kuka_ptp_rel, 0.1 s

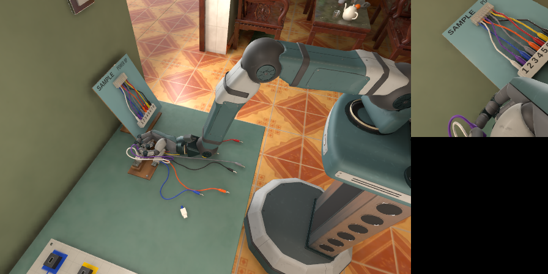R joints -23 73 92 -74 89, 684 304 66, 50 87 -3, 87 -50 0, 0, tips 19 37 106, 19 54 109, 6 45 62. Torso joints 629. Base. Camera 291 617 704, 26 -57 -78, -91 -42 1

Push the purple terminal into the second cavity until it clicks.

PTP_REL {A1 0.04, A2 -1.80, A3 1.41, A4 3.25, A5 -2.60}
GRIP(0.5)
SET_thumb({thumb_x 0.7, thumb_y 5.1, thumb_z -3.3})
SET_index({index_x 1.5, index_y -5.2, index_z -4.0})
SET_middle({middle_x 0.0, middle_y 0.0, middle_z 1.6})
